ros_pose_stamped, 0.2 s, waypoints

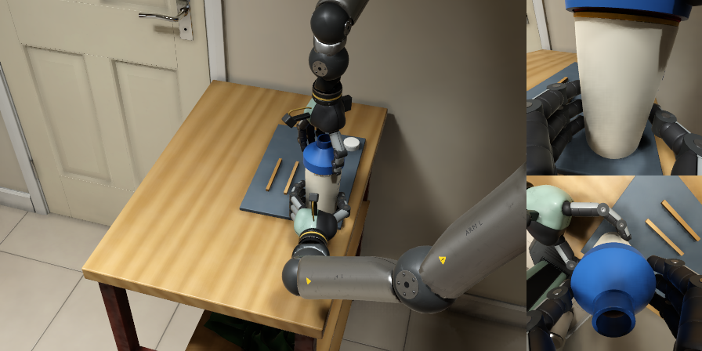R 488 -140 166, -1 -1 -100, 71 -71 0, 84, tips 0 -52 145, 23 44 146, 0 50 147, -23 44 146. L 487 -126 55, 14 -99 -9, -99 -14 1, 68, tips 0 45 145, 23 -41 147, 0 -40 146, -23 -39 146. Base. Camera 280 896 1019, 24 -72 -66, -95 -31 -1
right_pose: {position: {x: 0.4882, y: -0.1403, z: 0.1658}, orientation: {x: 0.924, y: 0.383, z: -0.007, w: 0.004}}
right_gripper: {position: 0.0837}
right_thumb: {thumb_x: 0.0000, thumb_y: -0.0517, thumb_z: 0.1448}
right_index: {index_x: 0.0230, index_y: 0.0440, index_z: 0.1463}
right_middle: {middle_x: 0.0000, middle_y: 0.0497, middle_z: 0.1466}
right_ring: {ring_x: -0.0230, ring_y: 0.0438, ring_z: 0.1464}
left_pose: {position: {x: 0.4873, y: -0.1261, z: 0.0553}, orientation: {x: 0.560, y: -0.482, z: 0.508, w: 0.444}}
left_gripper: {position: 0.0676}
left_thumb: {thumb_x: 0.0000, thumb_y: 0.0448, thumb_z: 0.1447}
left_index: {index_x: 0.0230, index_y: -0.0412, index_z: 0.1467}
left_middle: {middle_x: 0.0000, middle_y: -0.0404, middle_z: 0.1463}
left_ring: {ring_x: -0.0230, ring_y: -0.0394, ring_z: 0.1464}
base: {forward: 0.0000, left: 0.0000, turn_left: 0.000}

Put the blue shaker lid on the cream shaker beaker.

right_pose: {position: {x: 0.4882, y: -0.1403, z: 0.1598}, orientation: {x: 0.924, y: 0.382, z: -0.002, w: 0.000}}
right_gripper: {position: 0.0690}
right_thumb: {thumb_x: 0.0000, thumb_y: -0.0349, thumb_z: 0.1441}
right_index: {index_x: 0.0230, index_y: 0.0325, index_z: 0.1455}
right_middle: {middle_x: 0.0000, middle_y: 0.0431, middle_z: 0.1467}
right_ring: {ring_x: -0.0230, ring_y: 0.0322, ring_z: 0.1456}
left_pose: {position: {x: 0.4873, y: -0.1266, z: 0.0553}, orientation: {x: 0.559, y: -0.482, z: 0.508, w: 0.444}}
left_gripper: {position: 0.0538}
left_thumb: {thumb_x: 0.0000, thumb_y: 0.0190, thumb_z: 0.1407}
left_index: {index_x: 0.0230, index_y: -0.0264, index_z: 0.1453}
left_middle: {middle_x: 0.0000, middle_y: -0.0256, middle_z: 0.1444}
left_ring: {ring_x: -0.0230, ring_y: -0.0247, ring_z: 0.1444}
base: {forward: 0.0002, left: 0.0008, turn_left: 0.000}
